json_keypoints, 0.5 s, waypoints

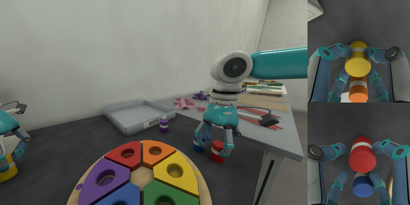R 418 -205 42, -1 -1 -100, 12 99 -1, 54, tips 0 -33 123, 35 0 123, 0 34 123, -34 0 123. L 387 337 42, -1 0 -100, 84 -54 -1, 29, tips 0 20 123, 22 0 123, 0 -22 123, -21 0 123. Base. Camera 170 -6 242, 96 -6 -27, -7 -100 0
{"right": {"points": [418.5, -204.3, 161.6, 413.3, -241.7, 42.0, 422.4, -168.7, 41.4], "thumb": [0.0, -33.5, 122.9], "index": [34.8, 0.0, 123.5], "middle": [0.0, 33.6, 123.1], "ring": [-33.5, 0.0, 123.2]}, "left": {"points": [388.9, 337.9, 161.8, 407.8, 324.0, 41.5, 366.7, 350.6, 42.0], "thumb": [0.0, 20.2, 123.0], "index": [21.6, 0.0, 123.0], "middle": [0.0, -22.2, 122.9], "ring": [-20.8, 0.0, 122.9]}, "base": [0.0, 0.0, 0.000]}

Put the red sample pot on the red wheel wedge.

{"right": {"points": [418.9, -204.3, 161.9, 415.4, -229.6, 42.1, 421.3, -180.9, 41.7], "thumb": [0.0, -20.3, 123.0], "index": [33.7, 0.0, 123.3], "middle": [0.0, 20.6, 123.2], "ring": [-21.5, 0.0, 123.2]}, "left": {"points": [389.4, 337.8, 161.7, 402.0, 327.9, 41.6, 373.4, 346.4, 41.9], "thumb": [0.0, 10.9, 119.1], "index": [7.6, -1.0, 117.0], "middle": [1.0, -8.2, 116.9], "ring": [-7.8, -1.0, 117.9]}}
